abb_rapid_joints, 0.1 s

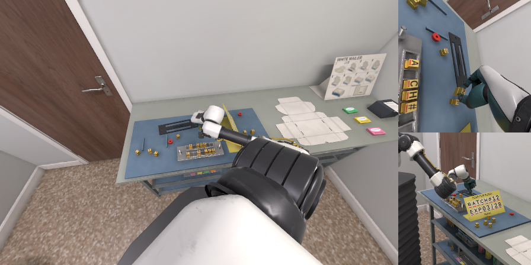R joints -19 48 118 20 -57 7, 390 -424 944, 7 -34 -94, 97 24 -1, 4, tips 15 32 125, 16 58 126, 6 45 63, -10 42 56, -22 42 51. Torso joints 453. Base. Head -46 53. Camera 42 -59 1548, 42 -43 -80, -72 -70 0
MoveAbsJ [-18.6,47.7,118.1,20.1,-57.0,6.8], vmax, fine, tool0;
g_MoveTo 4.3;
Set_thumb [14.7,32.1,124.6];
Set_index [15.7,57.9,125.8];
Set_middle [6.3,45.0,63.1];
Set_ring [-10.1,42.2,56.3];
Set_little [-21.8,41.6,51.1];
Set_torso [453.3];
Set_base [0.0,0.0,0.0];
Set_head [-45.8,52.8];

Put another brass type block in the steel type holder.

MoveAbsJ [-22.5,60.3,115.7,42.1,-41.5,-13.2], vmax, fine, tool0;
g_MoveTo 0.0;
Set_thumb [16.0,46.3,120.4];
Set_index [17.7,44.4,121.4];
Set_middle [6.3,45.4,62.4];
Set_ring [-10.7,42.7,55.9];
Set_little [-21.4,41.6,51.0];
